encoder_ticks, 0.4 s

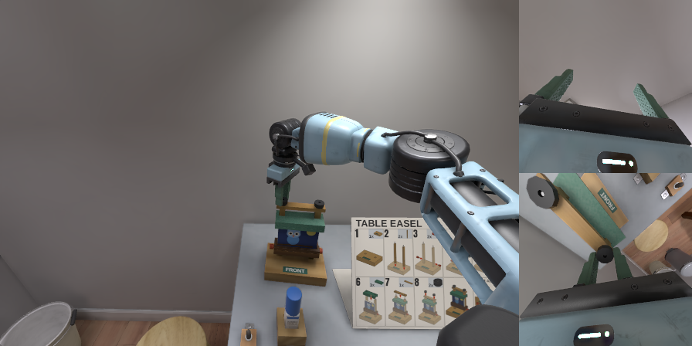R joints 115 35 -110 59 -74 85 172, 598 -330 276, 0 1 -100, -50 87 1, 29. L joints 105 31 -19 85 53 -77 50, 579 284 776, 93 -37 -4, 26 70 -66, 110. Torso joints 502. Base. Camera 117 -37 656, 81 -36 -46, -41 -91 0
3351,2442,799,2716,1205,3017,4000,29,3241,2400,1837,3016,2654,1167,2619,110,502,0,0,2048

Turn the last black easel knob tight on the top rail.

3349,2446,808,2724,1193,3019,3871,40,3242,2401,1837,3016,2654,1166,2619,110,502,0,0,2048
